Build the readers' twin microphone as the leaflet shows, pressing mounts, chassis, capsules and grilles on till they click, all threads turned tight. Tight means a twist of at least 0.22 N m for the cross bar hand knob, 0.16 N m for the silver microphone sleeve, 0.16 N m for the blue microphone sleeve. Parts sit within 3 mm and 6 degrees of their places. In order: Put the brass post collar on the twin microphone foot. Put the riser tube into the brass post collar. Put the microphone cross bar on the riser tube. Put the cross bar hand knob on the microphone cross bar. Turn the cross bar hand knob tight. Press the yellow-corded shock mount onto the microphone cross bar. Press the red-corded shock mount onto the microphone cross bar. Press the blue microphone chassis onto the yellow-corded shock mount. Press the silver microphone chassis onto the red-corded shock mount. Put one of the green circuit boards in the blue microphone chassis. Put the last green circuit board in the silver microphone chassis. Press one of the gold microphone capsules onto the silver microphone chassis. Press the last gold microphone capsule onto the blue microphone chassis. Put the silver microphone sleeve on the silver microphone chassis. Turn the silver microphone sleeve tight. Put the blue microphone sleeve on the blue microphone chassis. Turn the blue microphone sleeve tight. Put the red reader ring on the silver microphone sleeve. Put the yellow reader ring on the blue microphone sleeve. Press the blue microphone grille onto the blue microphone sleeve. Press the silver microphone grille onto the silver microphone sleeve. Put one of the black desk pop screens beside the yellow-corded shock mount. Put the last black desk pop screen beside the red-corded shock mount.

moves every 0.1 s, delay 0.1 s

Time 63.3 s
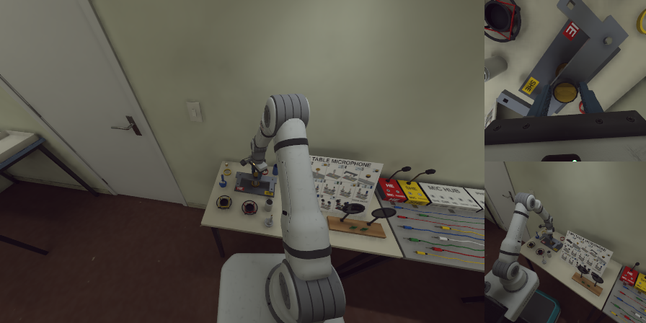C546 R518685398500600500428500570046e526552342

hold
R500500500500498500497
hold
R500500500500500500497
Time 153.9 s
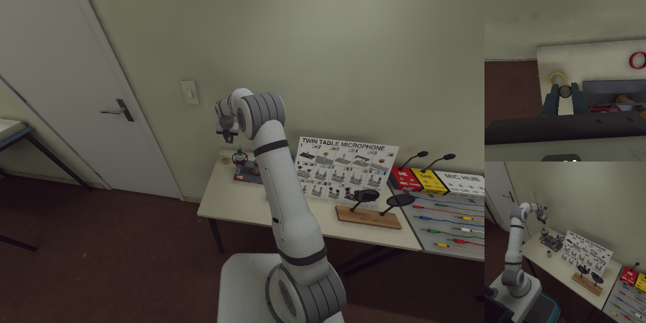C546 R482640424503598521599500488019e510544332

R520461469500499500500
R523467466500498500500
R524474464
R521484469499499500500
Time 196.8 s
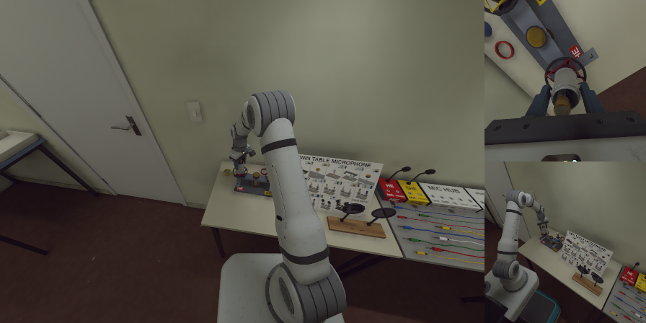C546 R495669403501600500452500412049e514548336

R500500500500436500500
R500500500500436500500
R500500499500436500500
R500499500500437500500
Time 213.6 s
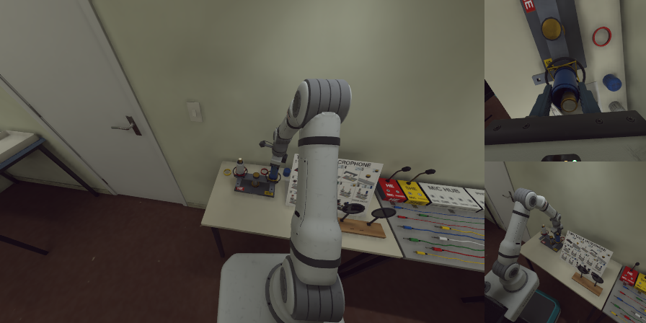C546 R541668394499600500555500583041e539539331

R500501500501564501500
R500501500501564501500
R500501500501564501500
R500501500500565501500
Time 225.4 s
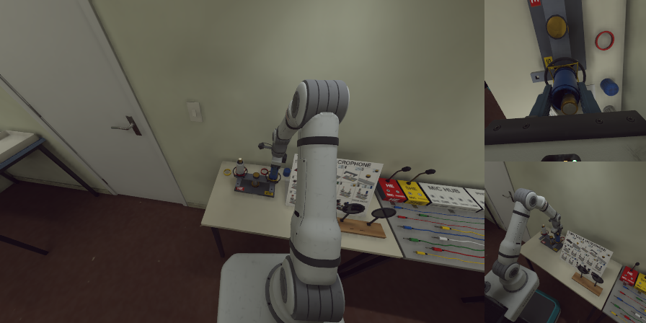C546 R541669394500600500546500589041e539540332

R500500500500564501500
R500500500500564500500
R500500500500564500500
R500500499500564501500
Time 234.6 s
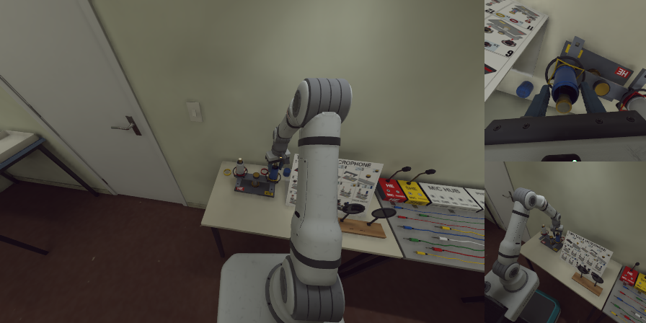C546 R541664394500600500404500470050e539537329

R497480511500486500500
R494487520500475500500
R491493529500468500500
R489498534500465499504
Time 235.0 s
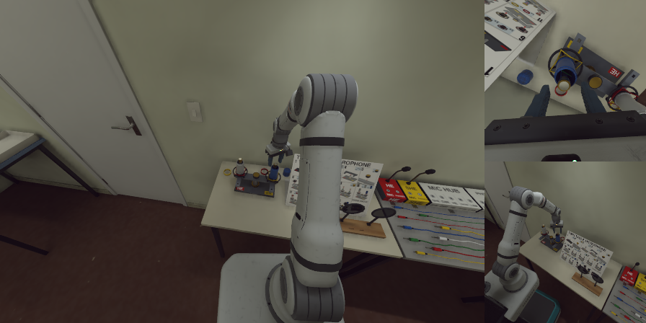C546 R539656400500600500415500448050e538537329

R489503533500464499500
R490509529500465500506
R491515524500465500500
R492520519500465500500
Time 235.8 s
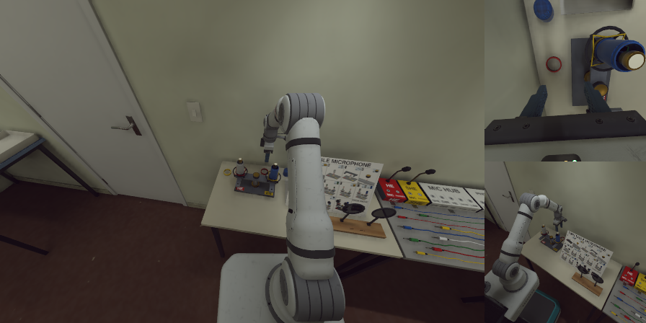C546 R532668418500600500498500400060e534554344

R497527505500465500500
R498527504500465500504
R499526504500464500500
R501525505500464500500
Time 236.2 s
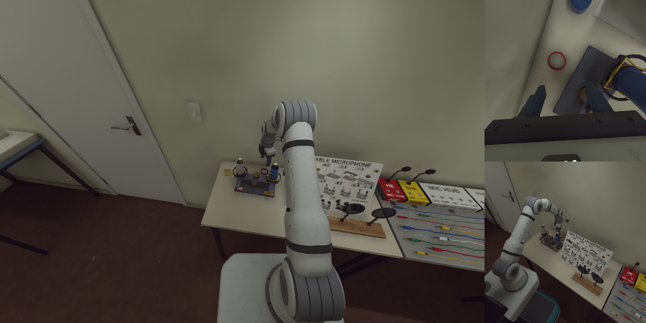C546 R531679420500600500547500411064e534561349

R502525507500464500500
R503526508501465500500
R504527509501465500500
R505528509500465500500
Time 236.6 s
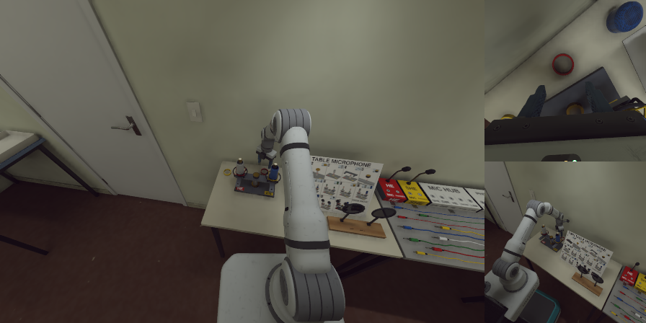C546 R532690423500600500584500445064e534570353

R506527508500469499500
R505524507500475499500
R503514504501485500500
hold
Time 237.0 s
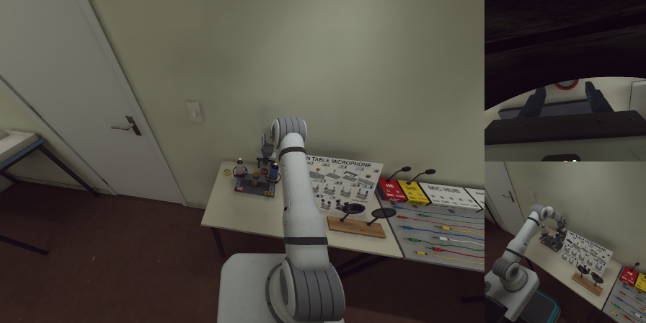C546 R534701426500600500599500483064e535579357

hold
hold
R500507500
R500514500
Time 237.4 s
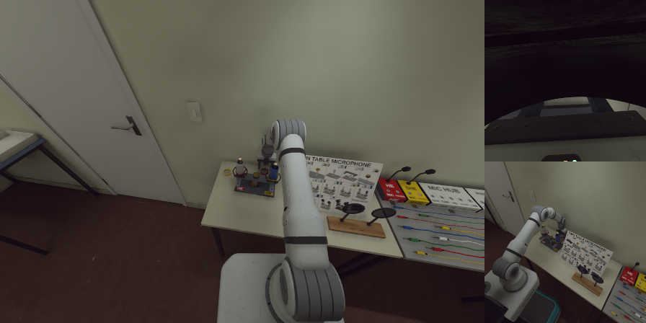C546 R534701426500600500599500485064e535579357

R500518500
R500516500
R500510500
hold
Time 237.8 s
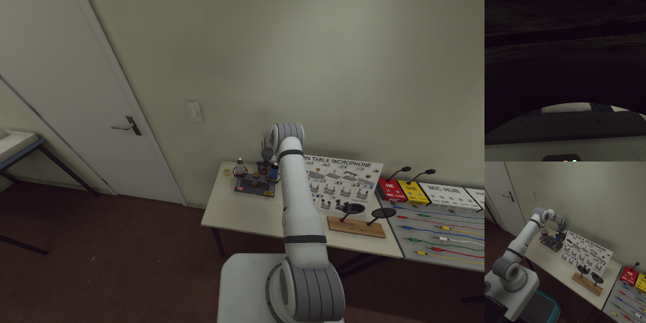C546 R534708426500600500599500485064e535584359

hold
R500499500500500500476
hold
hold
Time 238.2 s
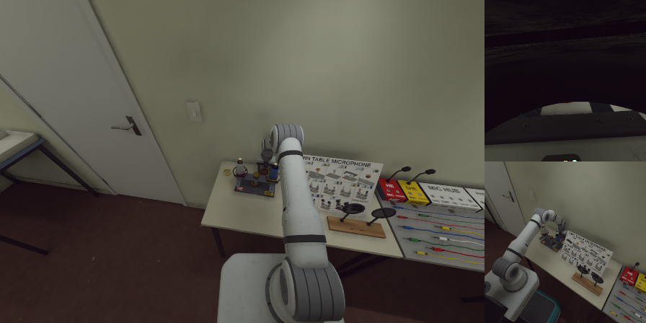C546 R534708426500600500599500485056e535584359

hold
hold
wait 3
R500490499
R499479498
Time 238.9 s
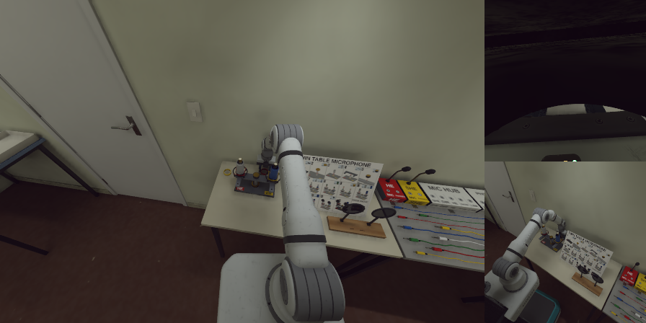C546 R534707426500600500599500485050e535583358

R494463496
R489454493
R484449491499499500500
R480450488
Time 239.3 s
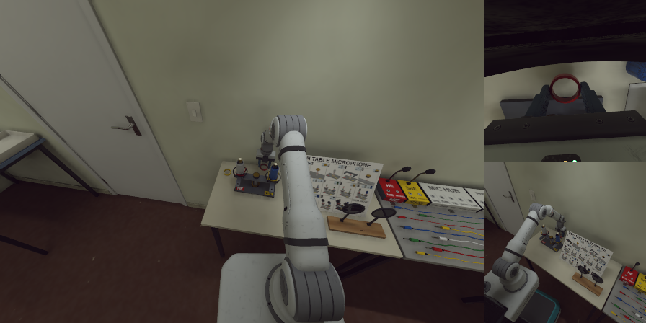C546 R531690424500600500599500485050e533570353

R477451486499499500500
R476451485500499500500
R475452484500499500500
R474454484500499500500
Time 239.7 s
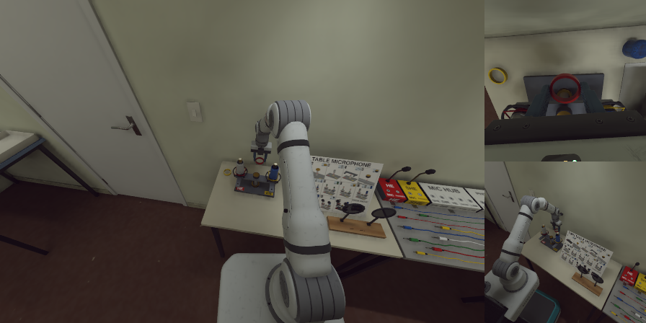C546 R521670418500600501599500486050e528554344

R471456482499498500500
R469458481
R464464479499498500500
R461472478500498500500
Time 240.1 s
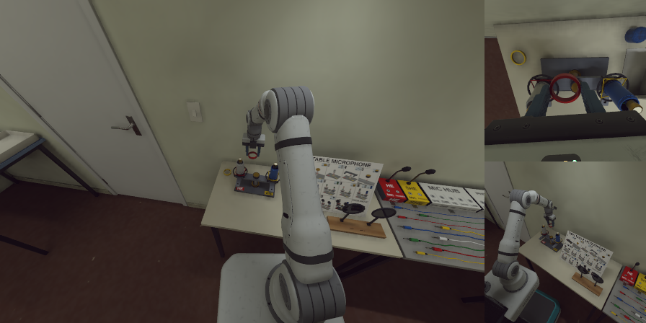C546 R508653410500600500599500489050e523543334

R462483480
R468494483500499500500
R480507489502499500500
R490516495505499500500
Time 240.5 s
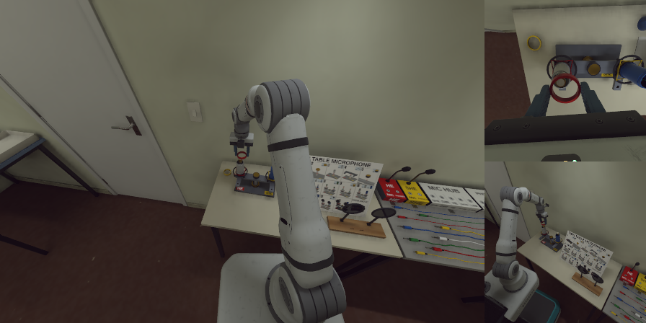C546 R495650403501600501600499491050e517539328

R497519498507500500500
R500519499507500500500
R500512499505500500500
R500505500
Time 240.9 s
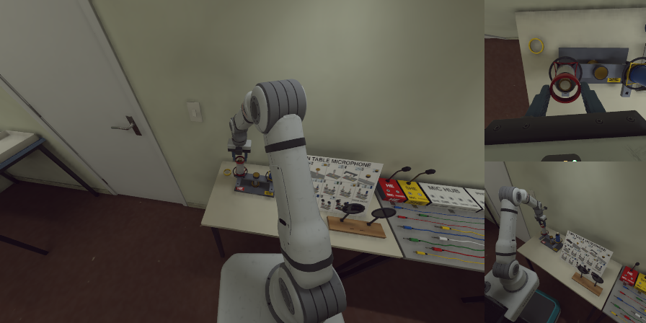C546 R495657403501600510600500491050e516539328

hold
hold
hold
R500503500
R500506500
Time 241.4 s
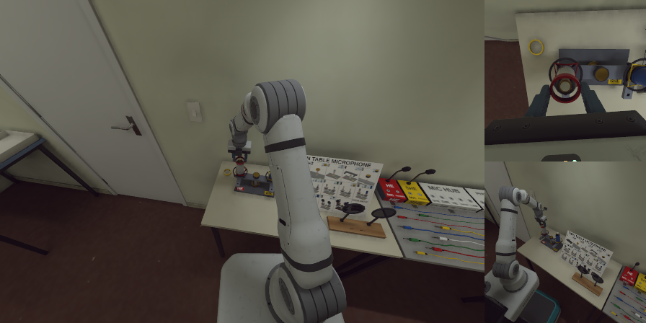C546 R495658403501599510600500491050e516539328

R500507499
R500506499
R500504499
R500504500
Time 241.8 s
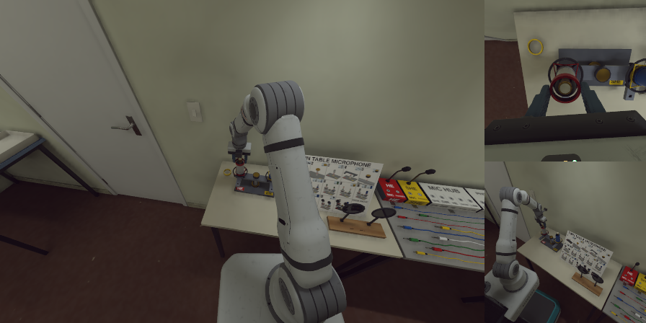C546 R495660403501599510600500491050e515540329

hold
R501502501
R501502501
R500504501
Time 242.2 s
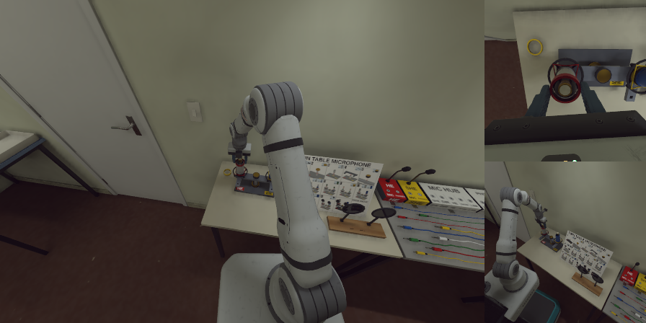C546 R495661403501599510600500491050e515541330

hold
hold
hold
R500505500496500500500
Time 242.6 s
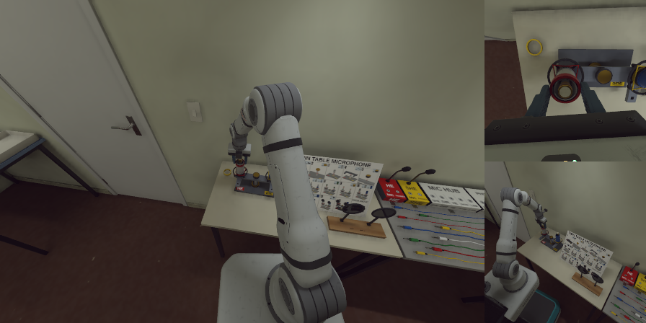C546 R495662403501599510600500491050e515541330

R500511500491500501500
R500519500492500501500
R500524500495500501500
R500525500
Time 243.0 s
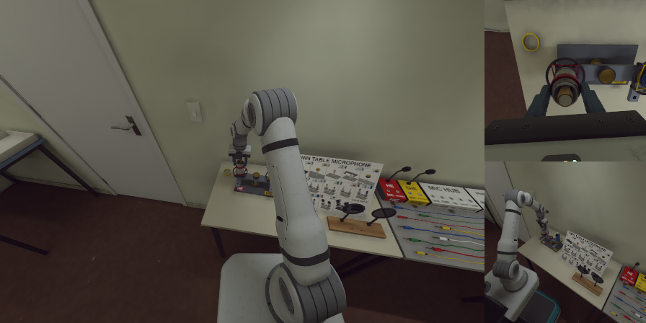C546 R495669403500600501600500491050e514547336

R500524500
R500519500
R500512500
R500505500
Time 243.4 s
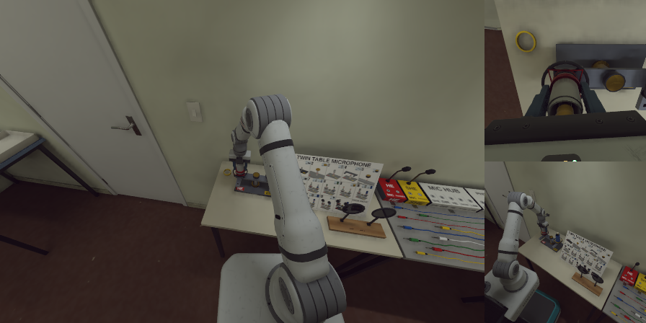C546 R495677403500600500600500491050e514552339

hold
hold
R500500500500500500510
R500500500500500500509
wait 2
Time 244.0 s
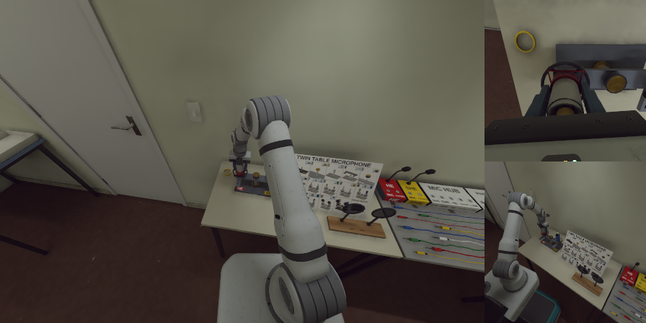C546 R495677403500600500600500491056e514552340

hold
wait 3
R500490499
R500479499
R500467499
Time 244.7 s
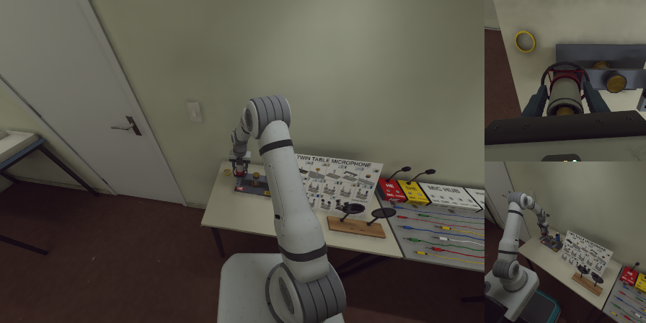C546 R495675403500600500600500491059e514550338

R500462500
R500466500
R500474501
R501484507
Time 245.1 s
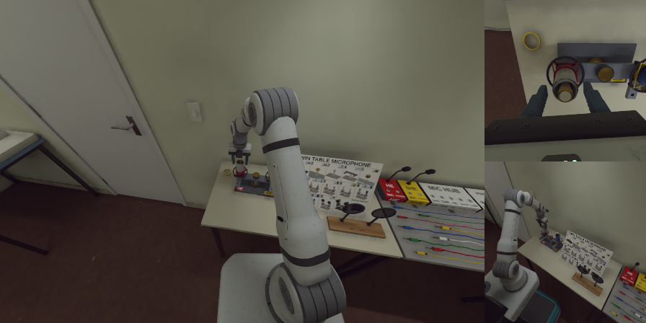C546 R495661403500600500600500491059e516543333

R501491516500501500500
R500502530
R498511541500501500503
R493523545500501500500
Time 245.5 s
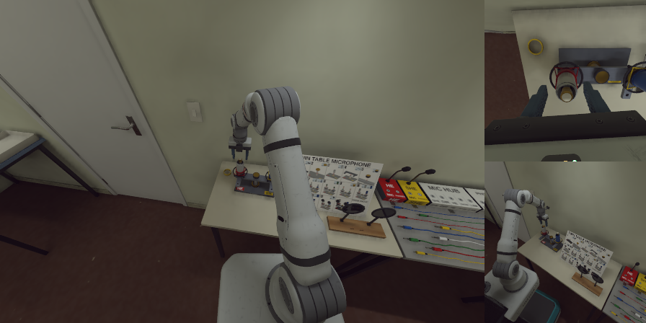C546 R494659412500600500599500490059e515550339

R488531542500501500500
R482539533500501500500
R478545524
R475548513501502500500
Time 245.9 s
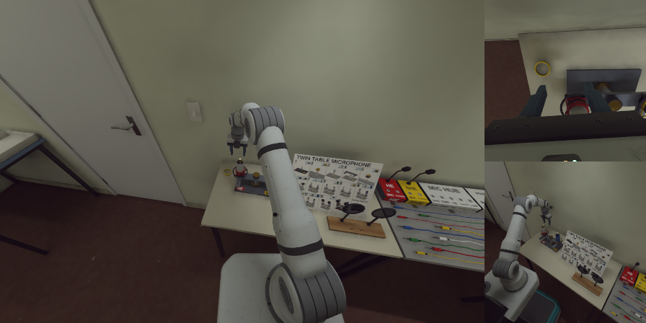C546 R489672427500600499599500488062e511570350

R472549504501502500503
R471548495501502500500
R473545490501502500500
R479535488
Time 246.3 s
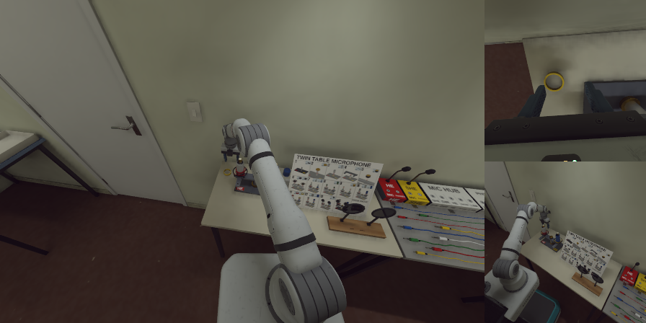C546 R478692428500600500599500486065e504585353

R485524490
R492512494
hold
hold
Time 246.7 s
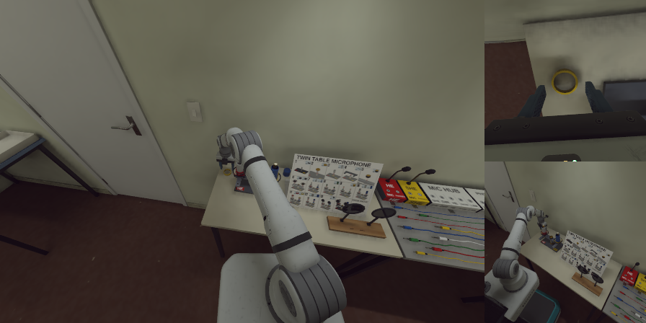C546 R473701424500600500599500485065e501588353

hold
R500507500
R500514500
R500519499
